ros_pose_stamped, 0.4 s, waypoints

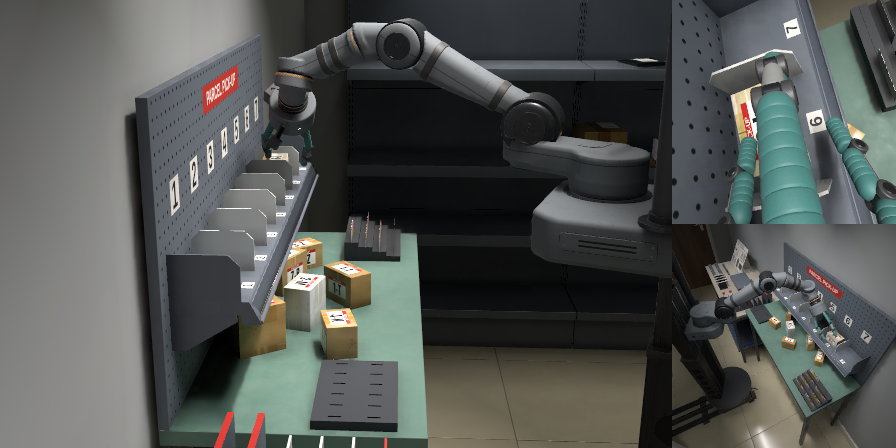R 807 -185 281, 41 -62 -67, -73 -66 17, 81. Camera -175 1602 706, 42 -86 -29, -90 -43 -1
pose: {position: {x: 0.8074, y: -0.1848, z: 0.2813}, orientation: {x: 0.847, y: -0.340, z: 0.334, w: 0.234}}
gripper: {position: 0.0814}

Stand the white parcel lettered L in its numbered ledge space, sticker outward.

pose: {position: {x: 0.8071, y: -0.1878, z: 0.2881}, orientation: {x: 0.846, y: -0.344, z: 0.333, w: 0.236}}
gripper: {position: 0.0813}
